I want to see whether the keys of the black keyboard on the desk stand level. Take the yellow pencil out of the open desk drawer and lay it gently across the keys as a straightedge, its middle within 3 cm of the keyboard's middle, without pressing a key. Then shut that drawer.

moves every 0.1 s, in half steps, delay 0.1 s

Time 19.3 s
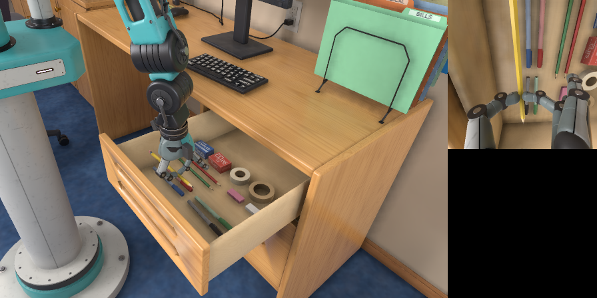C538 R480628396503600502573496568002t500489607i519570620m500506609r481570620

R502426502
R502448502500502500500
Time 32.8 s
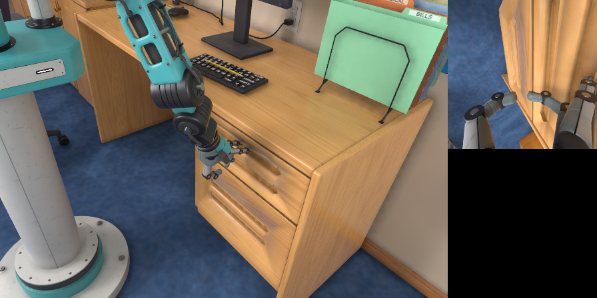C538 R507643414533590528569457558016t500484608i519588607m500515609r481588607

R456494463t500489501i500505495m500511500r500506491
R445488453t500488501i500498502m500512500r500503495
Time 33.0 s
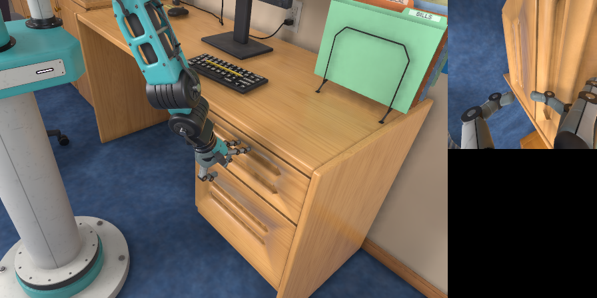C538 R503643410533591527569458559028t500479608i519591604m500521609r481591603

R443478449i500496504r500497503
R447472455m500505500r500495505
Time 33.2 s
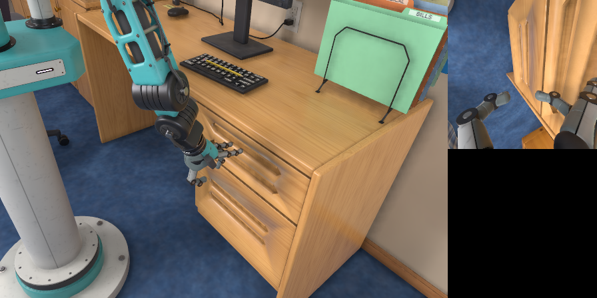C538 R497641405533591527569458559040t500473608i519588606m500527609r481590605

R454470461
R462478470
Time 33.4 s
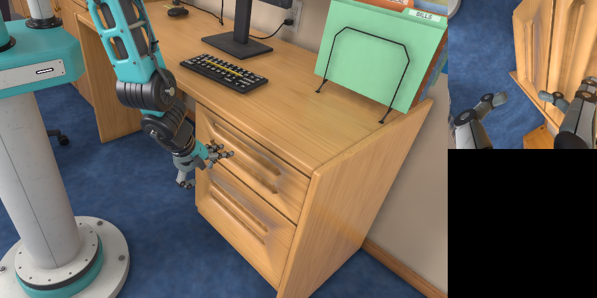C538 R491637401533591527569458559044t500470608i519586609m500529609r481585609

R481488483t500499499
R494496494
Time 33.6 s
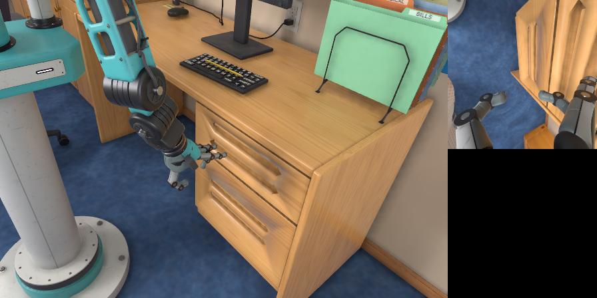C538 R489636399533591527569458559045t500470608i519585609m500529609r481584610

hold
hold
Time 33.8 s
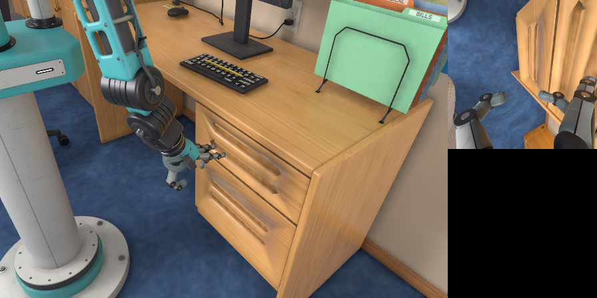C538 R489636399532591527569458559045t500470607i519585609m500529609r481584610

hold
Rr500502498
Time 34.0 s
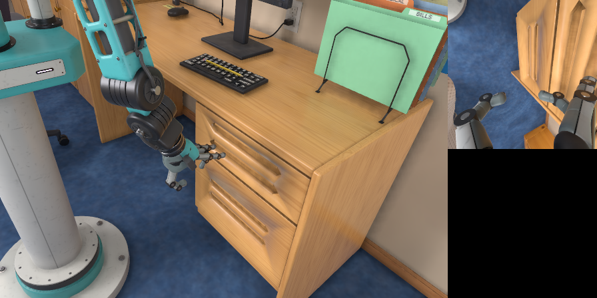C538 R489636399532591527569458559045t500470607i519585609m500529609r481584611

hold
hold
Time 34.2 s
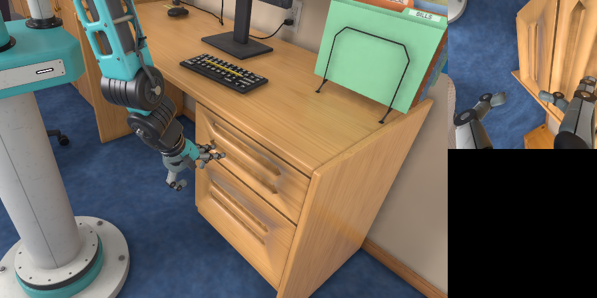C538 R489636399532591527569458559045t500470607i519585609m500529609r481584611

Rr500502498
hold
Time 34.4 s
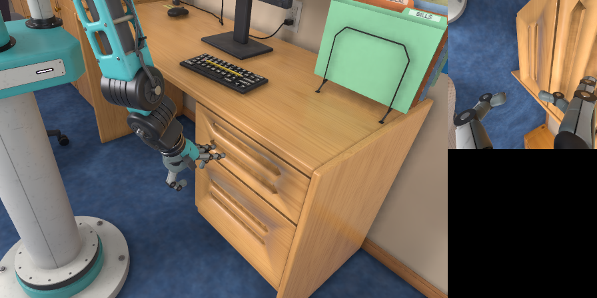C538 R489636399532591527569458559045t500470607i519585609m500529609r481583611

Rr500502498
hold
Rr500502498
hold
Rr500502498
Rr500502498
Rr500502498
hold
hold
Rr500504497
hold
hold
Rr500503497
Rr500503497
Rr500503497
done
